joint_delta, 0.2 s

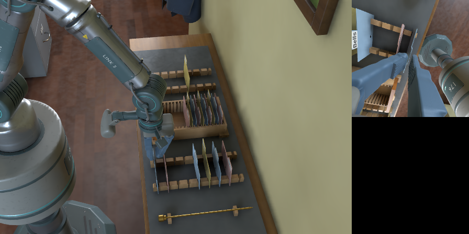R joints 27 21 121 0 38 -109, 427 -198 129, -1 1 -100, -99 13 1, 8. Torso joints 221. Base. Camera 305 -898 1041, 18 66 -73, 97 -26 1

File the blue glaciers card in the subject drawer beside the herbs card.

R501502501494498504501 B500500500
